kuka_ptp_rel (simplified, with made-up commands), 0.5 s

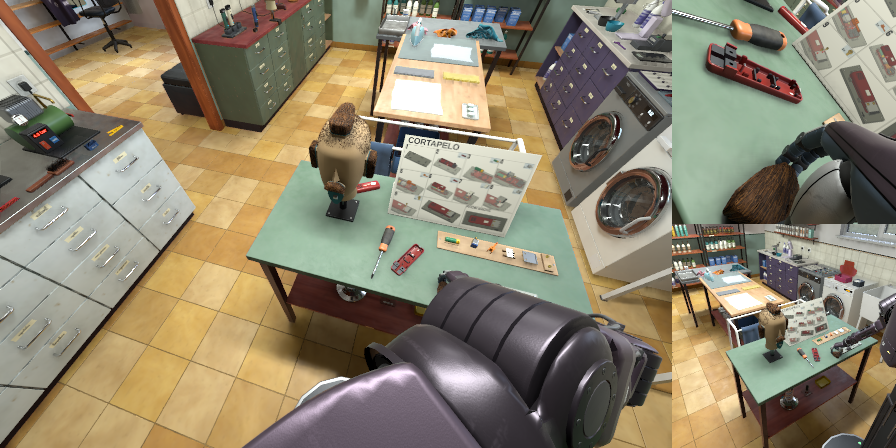R joints -40 45 4 68 59 -4 5, 171 -516 878, 0 0 -100, 88 -48 0, 50, tips 12 8 105, 20 71 105, 5 69 105, -8 34 55, -18 33 50. Torso joints 939. Base. Head -35 53. Camera 110 -46 1652, 50 -34 -80, -57 -82 0

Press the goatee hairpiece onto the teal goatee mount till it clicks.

PTP_REL {A1 -3.01, A2 -1.76, A3 6.28, A4 4.61, A5 -2.85, A6 -4.11, A7 0.07}
GRIP(31.4)
SET_thumb({thumb_x 1.7, thumb_y 12.8, thumb_z -4.7})
SET_index({index_x -0.5, index_y -10.3, index_z -1.9})
SET_middle({middle_x -0.2, middle_y -8.1, middle_z -2.4})
SET_ring({ring_x 0.0, ring_y 0.0, ring_z -2.5})
SET_little({little_x -0.2, little_y 0.1, little_z -2.7})
